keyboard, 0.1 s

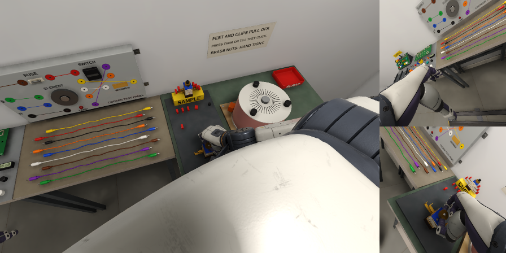R 75 674 292, -1 100 0, -66 -1 75, 9, tips 16 30 106, 18 63 108, 6 45 63, -10 43 56, -22 41 51. L -466 592 -56, 0 100 0, 56 0 -83, 96, tips 15 12 123, 21 -106 124, 4 -106 125, -13 -107 122, -28 -104 102. Base. Head -34 60. Camera 1525, 0 87 50, 100 0 0

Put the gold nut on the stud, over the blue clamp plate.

R> e13 x9
